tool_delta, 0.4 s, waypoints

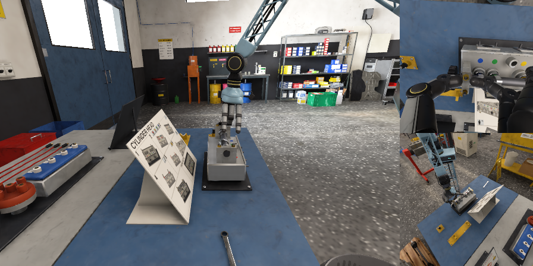R 128 288 951, -11 99 5, -5 4 -100, 14, tips 0 -20 158, 30 124 157, 0 17 160, -30 125 157. Base. Camera 465, -1 33 94, 100 3 0

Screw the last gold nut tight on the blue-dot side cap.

R501500503500499394499t500500500m500500500r500499500 B500500500
